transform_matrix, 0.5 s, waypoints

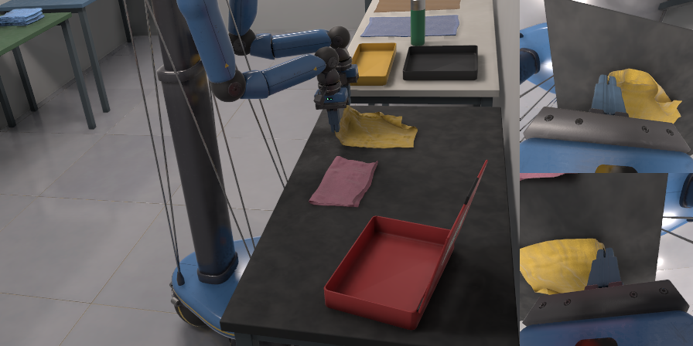R 349 68 59, 7 1 -100, -99 -9 -7, 2. L 331 275 58, 7 0 -100, 99 9 7, 2. Base. Camera 886 -1685 923, -37 80 -48, 93 36 -11
right matrix: 0.088 -0.994 0.068 0.349 -0.996 -0.087 0.009 0.068 -0.003 -0.068 -0.998 0.059; gripper: 0.002
left matrix: -0.085 0.994 0.069 0.331 0.996 0.085 0.001 0.275 -0.004 0.069 -0.998 0.058; gripper: 0.002
base: 0.000 0.000 0.000

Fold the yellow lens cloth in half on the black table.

right matrix: 0.088 -0.972 0.216 0.405 -0.996 -0.086 0.017 0.072 0.002 -0.217 -0.976 0.155; gripper: 0.000
left matrix: -0.086 0.972 0.217 0.387 0.996 0.084 0.017 0.280 -0.002 0.218 -0.976 0.154; gripper: 0.001
